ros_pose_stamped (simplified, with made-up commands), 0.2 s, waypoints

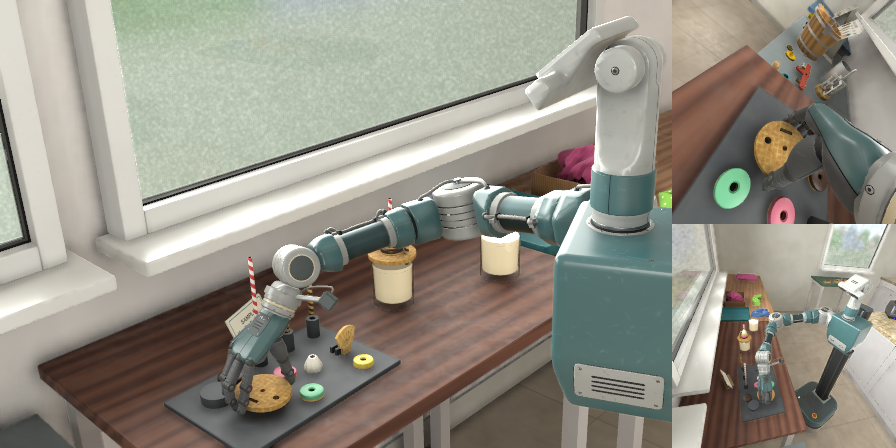R 611 -18 37, 0 0 -100, 39 92 0, 96, tips 15 -9 124, 21 101 126, 4 102 125, -13 97 121, -28 95 107. Base. Camera -36 1010 816, 40 -84 -37, -91 -41 -6
pose: {position: {x: 0.6106, y: -0.0180, z: 0.0374}, orientation: {x: 0.197, y: 0.980, z: -0.002, w: 0.000}}
gripper: {position: 0.0958}
thumb: {thumb_x: 0.0152, thumb_y: -0.0094, thumb_z: 0.1238}
index: {index_x: 0.0210, index_y: 0.1013, index_z: 0.1257}
middle: {middle_x: 0.0040, middle_y: 0.1016, middle_z: 0.1254}
ring: {ring_x: -0.0125, ring_y: 0.0970, ring_z: 0.1211}
little: {little_x: -0.0278, little_y: 0.0954, little_z: 0.1069}
base: {forward: 0.0000, left: 0.0000, turn_left: 0.000}

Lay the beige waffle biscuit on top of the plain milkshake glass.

pose: {position: {x: 0.6078, y: -0.0205, z: 0.0396}, orientation: {x: 0.208, y: 0.978, z: -0.002, w: 0.000}}
gripper: {position: 0.0920}
thumb: {thumb_x: 0.0145, thumb_y: -0.0066, thumb_z: 0.1246}
index: {index_x: 0.0210, index_y: 0.0996, index_z: 0.1262}
middle: {middle_x: 0.0039, middle_y: 0.1010, middle_z: 0.1259}
ring: {ring_x: -0.0125, ring_y: 0.0962, ring_z: 0.1212}
little: {little_x: -0.0281, little_y: 0.0972, little_z: 0.1066}
